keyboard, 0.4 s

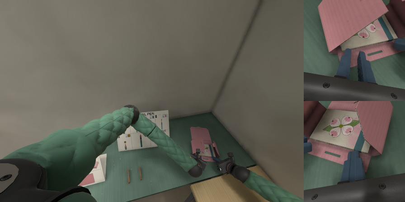R 460 885 391, -27 64 72, 94 0 35, 0. L 344 882 403, 47 63 62, 82 -3 -58, 14. Base. Camera 909, 0 64 77, 100 1 0

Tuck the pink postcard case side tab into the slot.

R> a2 f14 s2 L> a32 r13 s8 k6 q6 l14 z28
